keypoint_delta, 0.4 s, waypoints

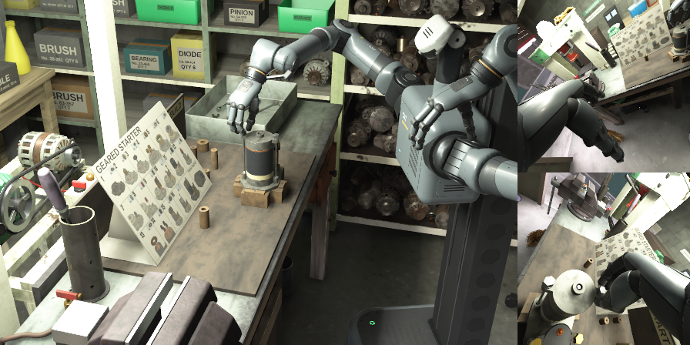R -45 820 1700, -4 100 -3, -65 -5 -75, 19, tips 16 29 124, 25 65 124, 6 65 125, -13 40 66. L 370 598 1197, 0 100 -1, 100 0 8, 96, tips 17 13 122, 29 -106 123, 6 -107 125, -18 -107 121. Base. Camera 1848, 0 49 87, 100 1 0

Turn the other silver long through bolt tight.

R493501503481499502538500492t500500500i500500500m500500500r500500500 L499500500 B500500500
